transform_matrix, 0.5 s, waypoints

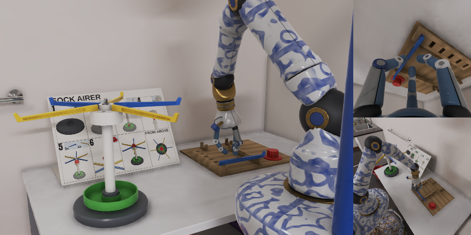R 460 -186 838, -5 -17 -98, 96 -29 0, 23, tips 0 -20 146, 17 10 147, -17 10 147. Base. Camera -266 741 1217, 72 -66 -22, -68 -73 -1
matrix: 0.283 0.958 -0.046 0.460 0.943 -0.287 -0.169 -0.186 -0.175 0.005 -0.985 0.838; gripper: 0.023; thumb: 0.000 -0.020 0.146; index: 0.017 0.010 0.147; middle: -0.017 0.010 0.147
base: 0.000 0.000 0.000

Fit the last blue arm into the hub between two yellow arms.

matrix: 0.283 0.958 -0.046 0.459 0.943 -0.287 -0.168 -0.184 -0.174 0.004 -0.985 0.803; thumb: 0.000 -0.020 0.147; index: 0.017 0.009 0.146
